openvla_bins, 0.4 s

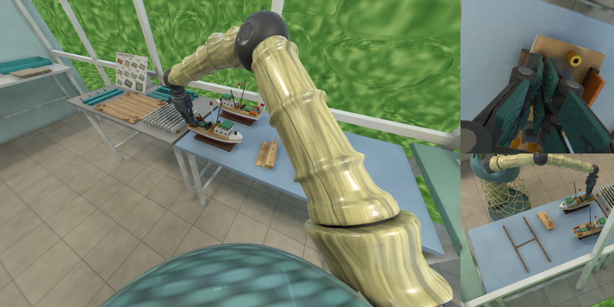R -226 -186 868, 12 63 77, 46 -72 52, 4. Base. Camera 1407, 0 -71 -71

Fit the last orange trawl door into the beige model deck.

128 129 130 117 121 135 0 128 128 128
